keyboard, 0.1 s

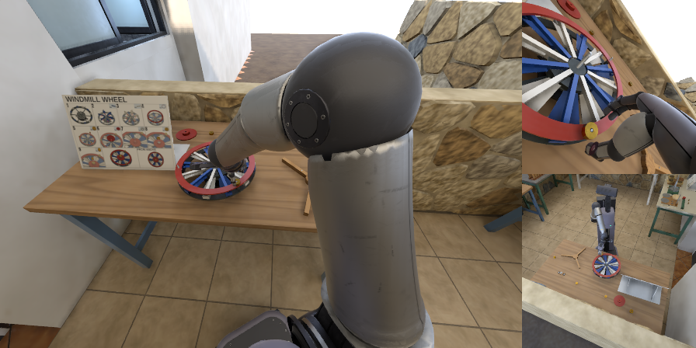R -83 422 403, 0 100 0, 13 0 99, 48, tips 13 9 105, 20 69 105, 6 69 105, -8 34 55. Base. Head -26 46. Camera 539, 0 72 70, 100 0 0

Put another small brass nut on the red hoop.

> r2 s1
